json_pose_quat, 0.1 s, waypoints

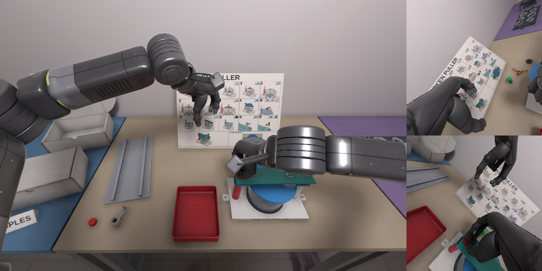R 391 -77 156, 5 2 -100, 94 34 5, 22, tips 15 29 124, 24 66 126, 6 65 124, -10 43 56, -22 42 51. L 518 35 245, 5 -2 -100, -86 50 -5, 63, tips 15 -8 124, 24 -85 125, 7 -86 125, -10 -41 66, -22 -39 60. Base. Camera 87 7 545, 75 6 -66, 8 -100 0
{"right": {"position": [0.391, -0.077, 0.156], "rotation": [0.015, 0.573, 0.819, 0.021], "gripper": 0.022, "thumb": [0.015, 0.029, 0.124], "index": [0.024, 0.066, 0.126], "middle": [0.006, 0.065, 0.124], "ring": [-0.010, 0.043, 0.056], "little": [-0.022, 0.042, 0.051]}, "left": {"position": [0.518, 0.035, 0.245], "rotation": [0.015, -0.500, 0.866, -0.021], "gripper": 0.063, "thumb": [0.015, -0.008, 0.124], "index": [0.024, -0.085, 0.125], "middle": [0.007, -0.086, 0.125], "ring": [-0.010, -0.041, 0.066], "little": [-0.022, -0.039, 0.060]}, "base": [0.000, 0.000, 0.000]}

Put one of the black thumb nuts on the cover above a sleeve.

{"right": {"position": [0.391, -0.077, 0.153], "rotation": [0.015, 0.576, 0.817, 0.022], "gripper": 0.007, "thumb": [0.016, 0.040, 0.121], "index": [0.023, 0.060, 0.124], "middle": [0.006, 0.061, 0.123], "ring": [-0.010, 0.044, 0.055], "little": [-0.021, 0.042, 0.051]}, "left": {"thumb": [0.014, -0.008, 0.124], "middle": [0.007, -0.085, 0.126], "little": [-0.021, -0.039, 0.059]}, "base": [0.000, 0.001, 0.000]}
